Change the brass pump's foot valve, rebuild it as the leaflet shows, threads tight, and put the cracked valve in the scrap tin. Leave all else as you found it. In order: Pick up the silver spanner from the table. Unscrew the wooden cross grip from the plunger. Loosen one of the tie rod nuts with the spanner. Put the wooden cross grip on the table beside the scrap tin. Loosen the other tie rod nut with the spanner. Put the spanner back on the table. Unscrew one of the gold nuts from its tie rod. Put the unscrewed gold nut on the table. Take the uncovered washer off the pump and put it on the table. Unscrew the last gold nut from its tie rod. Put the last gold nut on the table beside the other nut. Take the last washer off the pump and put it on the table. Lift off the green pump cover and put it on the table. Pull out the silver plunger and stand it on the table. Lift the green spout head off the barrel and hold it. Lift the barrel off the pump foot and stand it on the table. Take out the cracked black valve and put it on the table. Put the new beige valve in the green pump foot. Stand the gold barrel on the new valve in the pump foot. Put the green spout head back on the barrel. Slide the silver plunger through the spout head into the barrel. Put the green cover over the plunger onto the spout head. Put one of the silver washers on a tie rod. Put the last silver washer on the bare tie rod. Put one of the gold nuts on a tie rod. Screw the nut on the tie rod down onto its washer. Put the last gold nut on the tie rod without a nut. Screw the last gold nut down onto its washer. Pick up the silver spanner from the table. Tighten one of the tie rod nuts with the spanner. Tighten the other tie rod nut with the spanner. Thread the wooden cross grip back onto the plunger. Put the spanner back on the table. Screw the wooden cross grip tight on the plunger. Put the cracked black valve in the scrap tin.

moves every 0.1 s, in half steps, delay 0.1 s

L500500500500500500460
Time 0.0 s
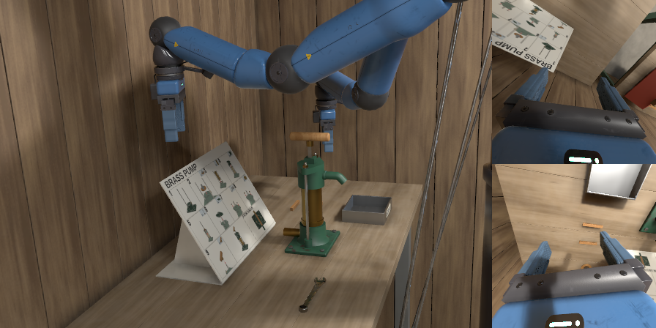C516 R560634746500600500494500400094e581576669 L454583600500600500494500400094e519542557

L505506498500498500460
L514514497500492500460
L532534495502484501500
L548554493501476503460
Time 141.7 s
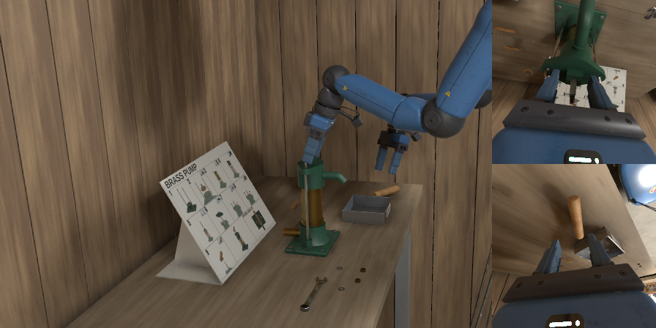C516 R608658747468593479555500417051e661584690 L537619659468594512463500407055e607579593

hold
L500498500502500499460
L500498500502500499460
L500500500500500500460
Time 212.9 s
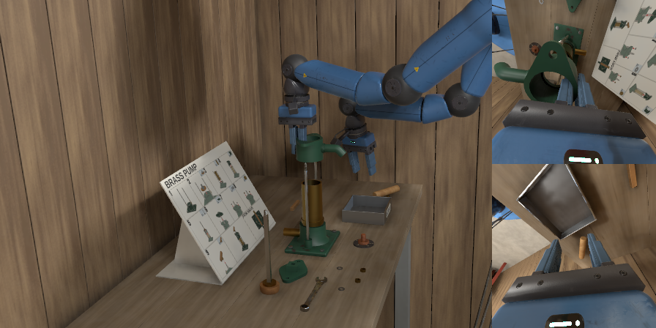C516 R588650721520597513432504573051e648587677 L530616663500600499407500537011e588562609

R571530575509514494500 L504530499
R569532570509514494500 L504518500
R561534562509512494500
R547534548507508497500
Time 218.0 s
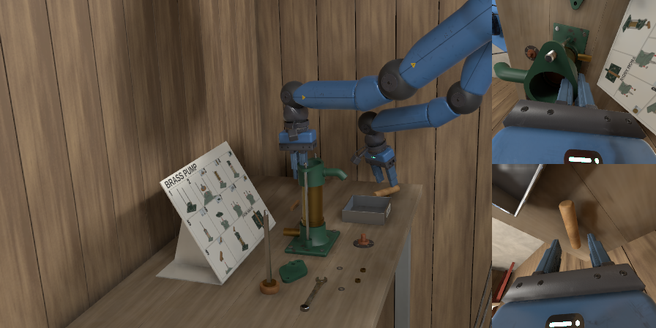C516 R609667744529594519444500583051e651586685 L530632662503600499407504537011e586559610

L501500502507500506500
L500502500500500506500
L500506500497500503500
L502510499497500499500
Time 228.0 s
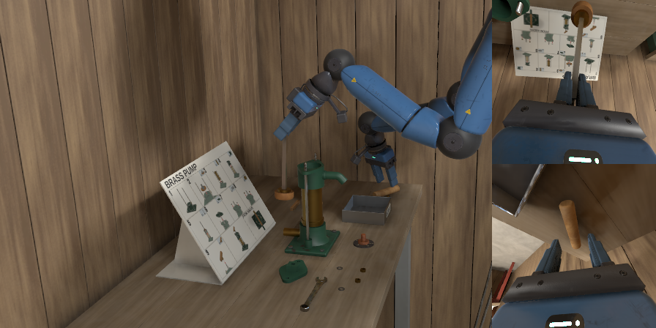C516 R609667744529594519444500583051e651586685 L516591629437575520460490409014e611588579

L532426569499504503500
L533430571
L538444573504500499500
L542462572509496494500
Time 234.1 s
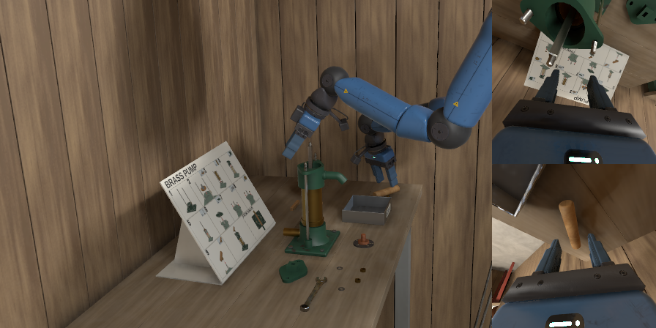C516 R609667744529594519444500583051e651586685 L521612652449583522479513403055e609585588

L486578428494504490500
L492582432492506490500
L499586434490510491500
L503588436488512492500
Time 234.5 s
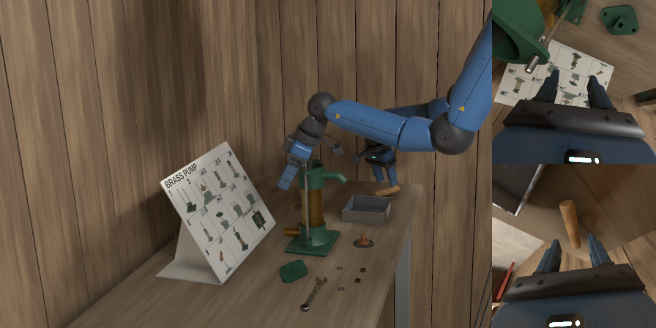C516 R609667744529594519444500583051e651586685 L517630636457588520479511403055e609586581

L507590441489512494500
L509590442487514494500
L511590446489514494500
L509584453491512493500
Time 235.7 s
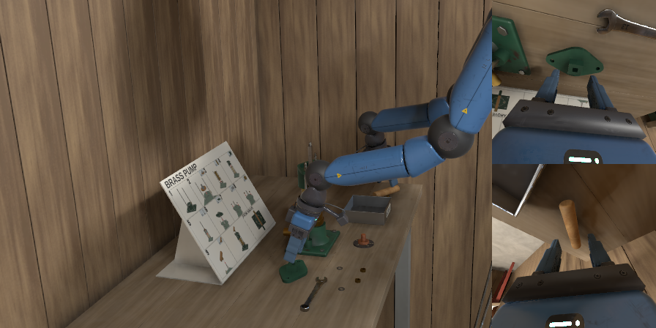C516 R609667744529594519444500583051e651586685 L520670615468594512463500407055e606587576

hold
L500506500
L500516500502500499500
L500526500
L499532498
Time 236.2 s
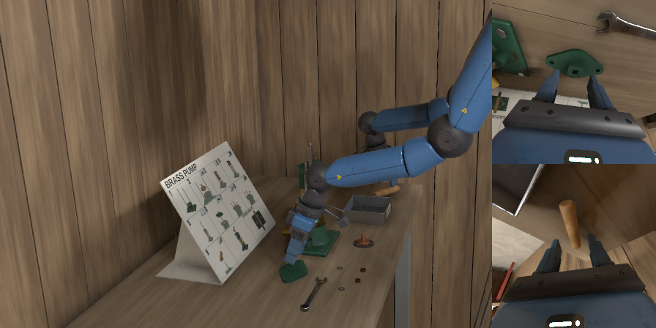C516 R609667744529594519444500583051e651586685 L520671615468594513463500407055e606586577

L499528498
L500516500
L502508499
hold
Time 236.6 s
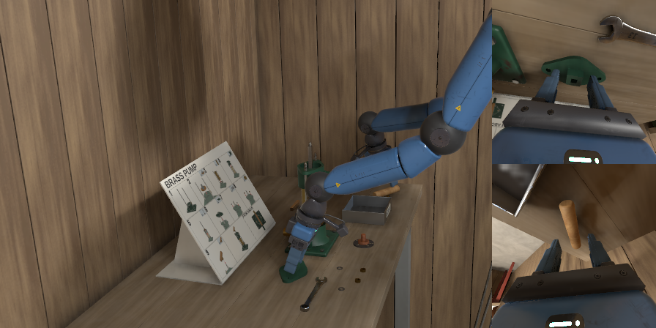C516 R609667744529594519444500583051e651586685 L519677615469594513463501407055e603585578

hold
L500498500500500500460
L500500500500500500460
L500500500500500500460
hold
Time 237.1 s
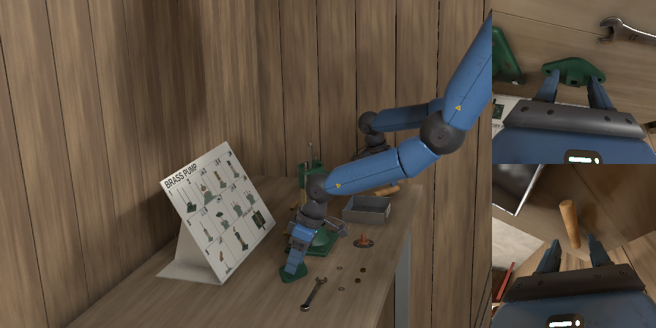C516 R609667744529594519444500583051e651586685 L520677615469594513463501407055e602585578

L500498500500500500460
L500498500500500500465
hold
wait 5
L500486500
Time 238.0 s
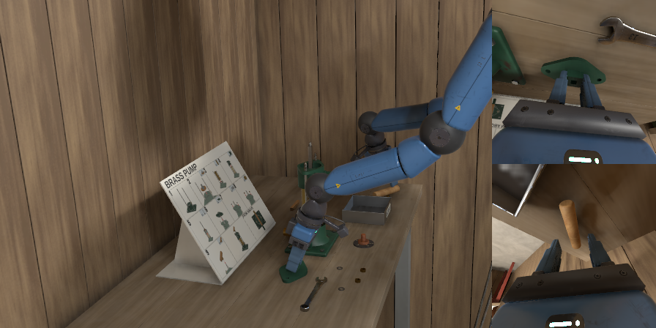C516 R609667744529594519444500583051e651586685 L519677615469594513463501407028e602585578

L502470499
L503454503
L511440506500502500500
L521422515498504501500
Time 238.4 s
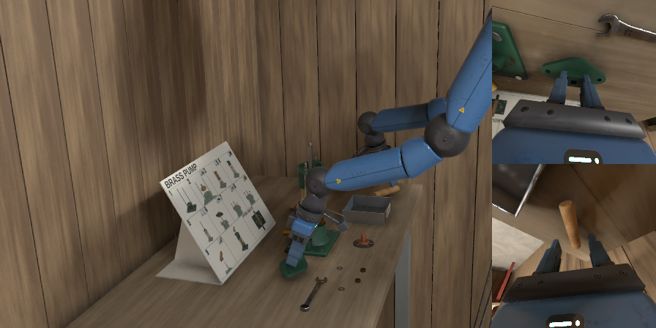C516 R609667744529594519444500583051e651586685 L520672615469594513463501407028e606586577

L531408524498506501500
L537402528498506501500
L540402529498508501500
L540402531497508499500
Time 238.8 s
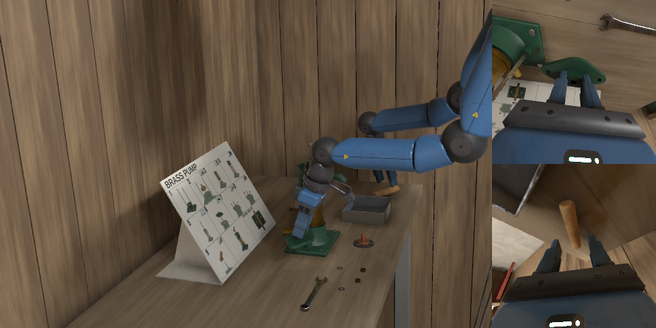C516 R609667744529594519444500583051e651586685 L526653619469594513460499408028e614590575

L539402532499508498500
L539404534499508498500
L537404535497508499500
L533400539
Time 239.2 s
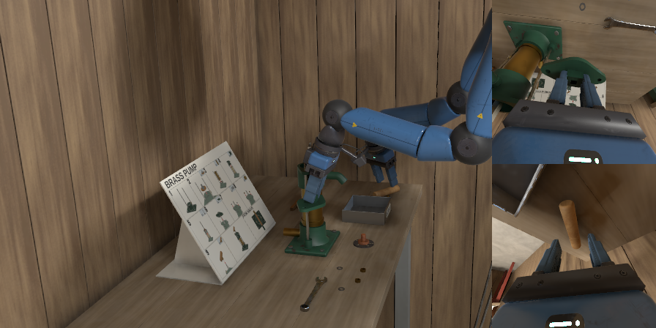C516 R609667744529594519444500583051e651586685 L535633626471595513454499411028e618590575

L529400545502502499500
L521404552
L511408560503498501500
L501416566504494500500
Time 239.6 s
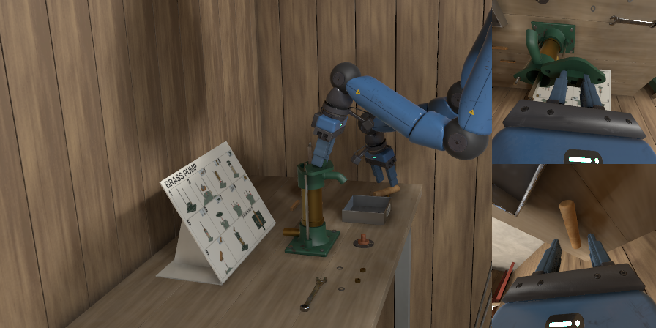C516 R609667744529594519444500583051e651586685 L541612635471595514453499412028e615588581

L494424571504490500500
L487446576503488501500
L480470575503488503500
L484494556501492502500
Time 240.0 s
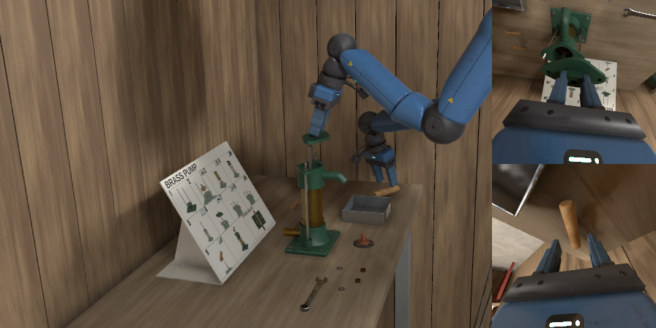C516 R609667744529594519444500583051e651586685 L540597651470594514459500409028e606581594

L490510534501496502500
L496518517
L499518503
L501510497
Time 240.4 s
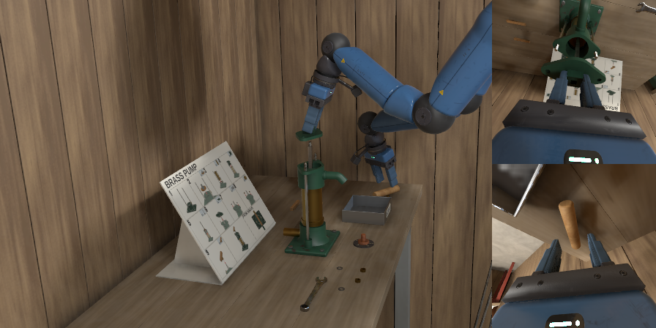C516 R609667745529594519444500583051e651586685 L537598660469594513463500407028e604578599

hold
L502496499500498500500
hold
hold
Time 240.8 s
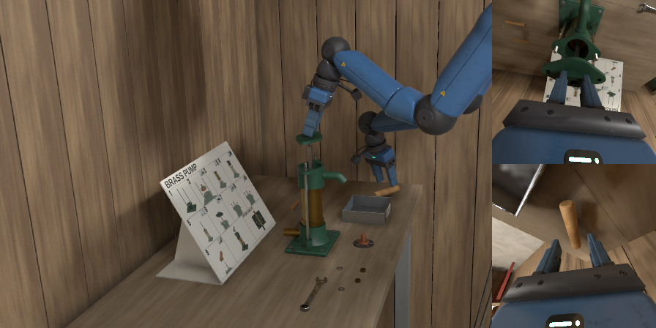C516 R609667744529594519444500583051e651586685 L537600659469594513463500407028e605579599

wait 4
L502496499
hold
hold
hold
L503502497
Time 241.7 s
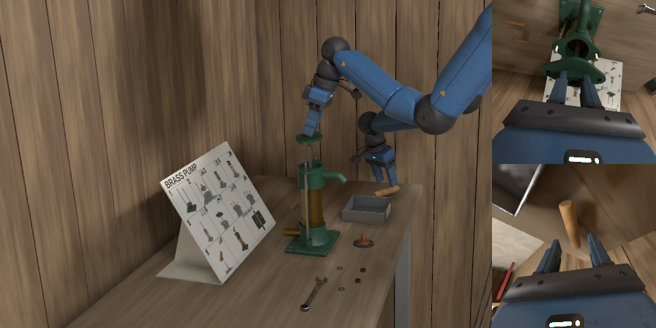C516 R609667744529594519444500583051e651586685 L537600660469594513463500407028e605578599

L503506497
L504508499501500502500
L502508499
L502508499
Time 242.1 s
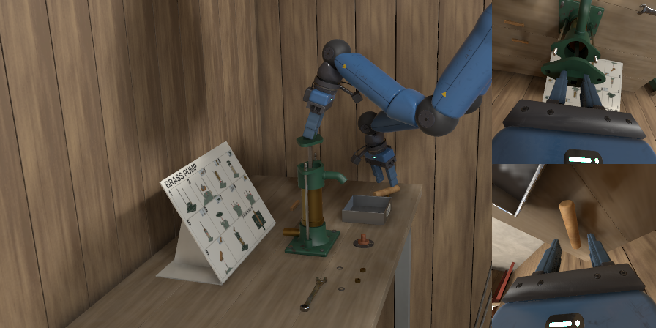C516 R609667744529594519444500583051e651586685 L537602659468594513463500407028e605579598

L502508499
L502508499
L502508499
L502506499
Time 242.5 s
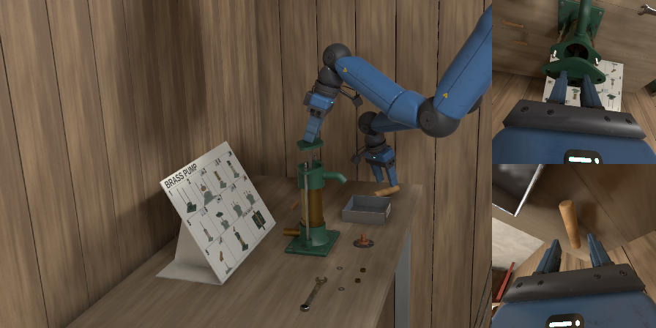C516 R609667744529594519444500583051e651586685 L537605659468594513463500407028e606580597

L502506499
L502508499
L502508499
L500508500
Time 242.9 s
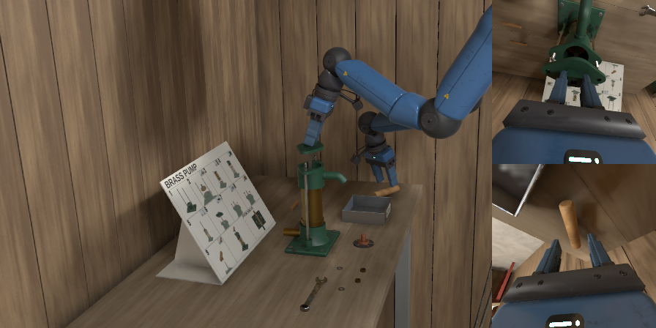C516 R609667744529594519444500583051e651586685 L537607659468594513463500407028e607580597

L500508500
L502508499
L502508499
L502508499
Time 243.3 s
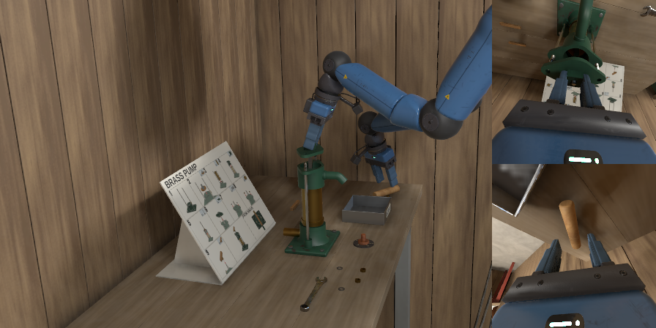C516 R609667744529594519444500583051e651586685 L537610659468594513463500407028e607581596

L502508499
L502506499
L502506499
L502508499
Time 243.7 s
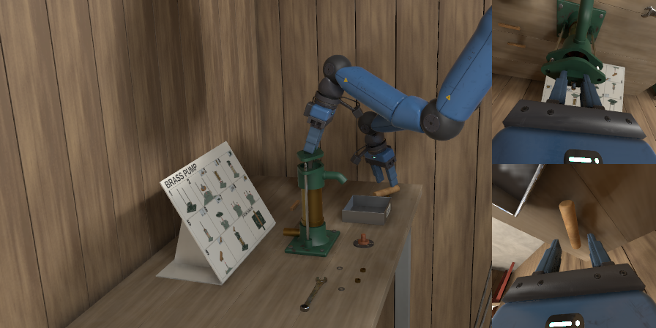C516 R609667744529594519444500583051e651586685 L537612659468594513463500407028e608581596

L502508499
L500508500
L500508500
L502508499
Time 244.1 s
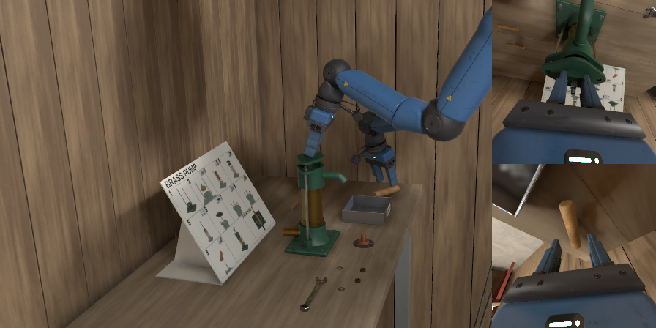C516 R609667744529594519444500583051e651586685 L537615659468594513463500407028e608582595

L502506499
L502506499
L502508499
L502508499
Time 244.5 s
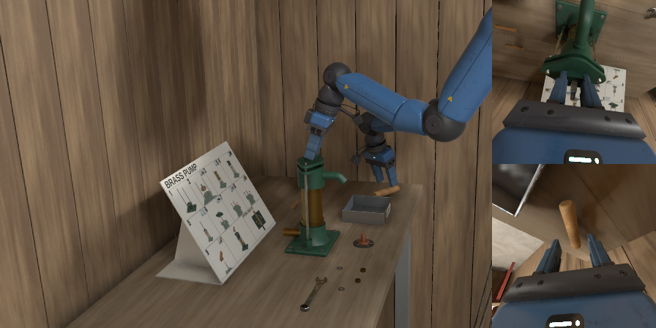C516 R609667744529594519444500583051e651586685 L537617659468594513463500407028e608582595

L502508499
L502508499
L502506499
hold
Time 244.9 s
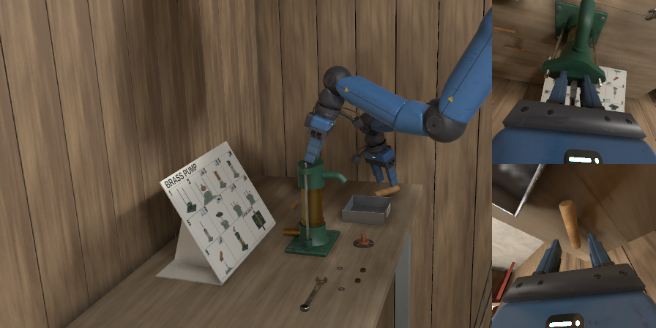C516 R609667744529594519444500583051e651586685 L537619659468594513463500407028e609582594

L500504500
hold
L500498500
hold
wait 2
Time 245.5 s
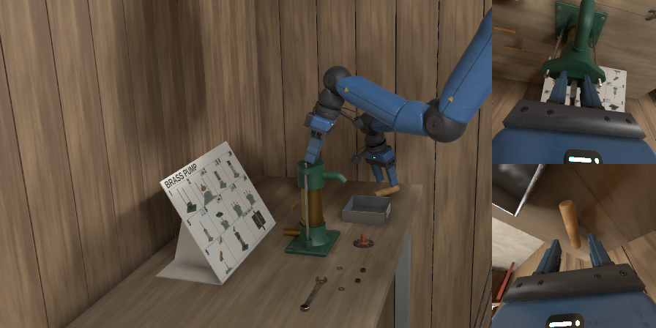C516 R609667744529594519444500583051e651586685 L537619659468594513463500407028e609582594

hold
hold
L500494500
L500494500500500500527
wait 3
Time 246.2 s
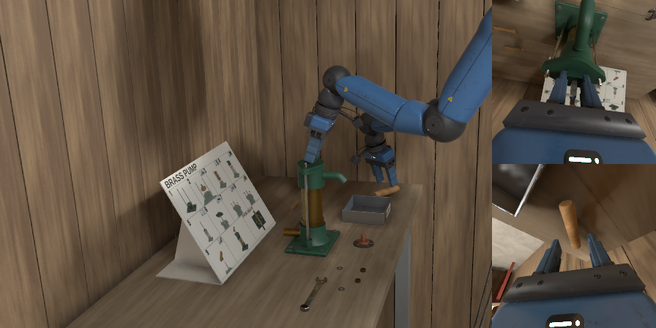C516 R609667744529594519444500583051e651586685 L537619659468594513463500407028e609582595

hold
hold
L500498500
L500488500
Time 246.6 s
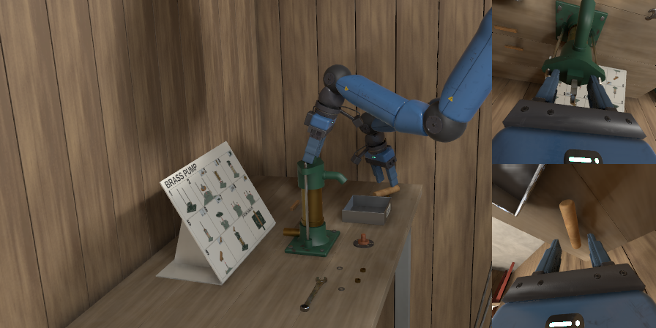C516 R610667744529594519444500583051e651586685 L537618659468594513463501407055e609582595

L500474500500500500476
L502466499
L507466495500502500500
L521478487499506496500
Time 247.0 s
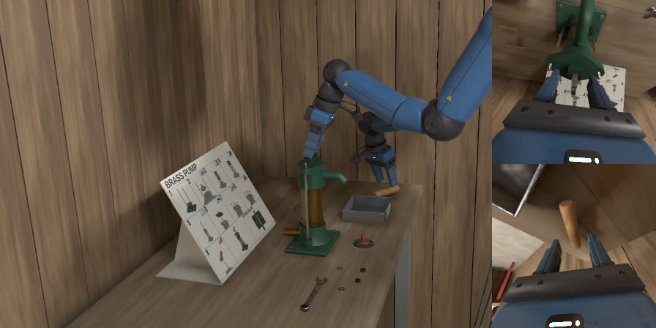C516 R609667744529594519444500583051e651586685 L537613659468594513463501407055e608581595

L535494473497506493500
L538516450496504489500
L536538428497502486500
L526556419496498484500
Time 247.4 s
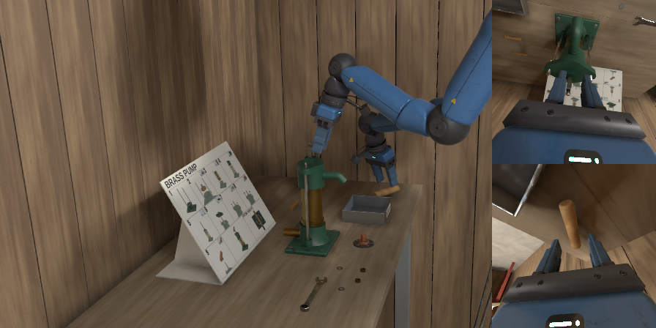C516 R609667744529594519444500583051e651586685 L543612653473596512460501408031e611584591

L516568421496494484500
L509580432497492486500
L507590441495490487500
L505594448493488488500
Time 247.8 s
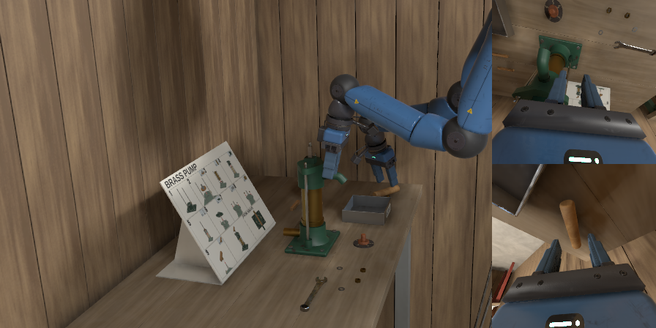C516 R609667744529594519444500583051e651586685 L548627636484598510463503407031e616589581

L505596453496488489500
L505596453496488489500
L506596455494486490500
L505594457494488490500
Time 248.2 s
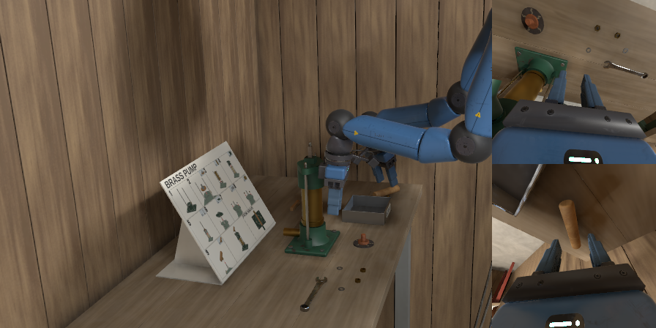C516 R609667744529594519444500583051e651586685 L549648626493600504472502404031e618590576

L504590462496490491500
L504576473498492494500
L502560484
L500542494
